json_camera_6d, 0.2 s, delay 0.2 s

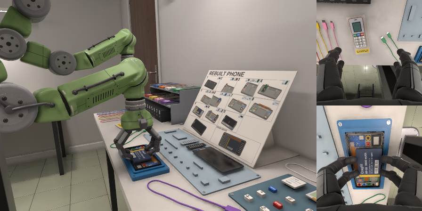R -60 156 645, 5 98 20, -93 12 -35, 48, tips 18 -32 133, 18 31 132, -18 31 132, -18 -32 133. L -138 -60 1005, 5 98 20, 36 17 -92, 126, tips 18 74 147, 18 -74 147, -18 -74 147, -18 74 147. Base. Camera 303, -5 -98 -19
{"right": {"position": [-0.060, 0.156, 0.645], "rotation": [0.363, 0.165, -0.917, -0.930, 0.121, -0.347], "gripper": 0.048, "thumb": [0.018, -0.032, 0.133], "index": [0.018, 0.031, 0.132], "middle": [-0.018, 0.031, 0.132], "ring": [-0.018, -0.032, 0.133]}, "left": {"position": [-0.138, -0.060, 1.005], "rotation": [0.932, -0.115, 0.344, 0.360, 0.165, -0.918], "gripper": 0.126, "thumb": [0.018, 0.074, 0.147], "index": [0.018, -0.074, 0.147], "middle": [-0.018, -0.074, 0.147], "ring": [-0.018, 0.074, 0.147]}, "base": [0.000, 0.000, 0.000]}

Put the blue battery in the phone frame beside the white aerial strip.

{"right": {"position": [-0.060, 0.159, 0.646], "rotation": [0.363, 0.164, -0.917, -0.930, 0.121, -0.347], "gripper": 0.032, "thumb": [0.018, -0.027, 0.131], "index": [0.018, 0.024, 0.130], "middle": [-0.018, 0.024, 0.130], "ring": [-0.018, -0.023, 0.130]}, "left": {"position": [-0.138, -0.060, 1.005], "rotation": [0.932, -0.116, 0.344, 0.360, 0.165, -0.918], "gripper": 0.126, "thumb": [0.018, 0.074, 0.147], "index": [0.018, -0.074, 0.147], "middle": [-0.018, -0.074, 0.147], "ring": [-0.018, 0.074, 0.147]}, "base": [0.000, 0.000, 0.000]}
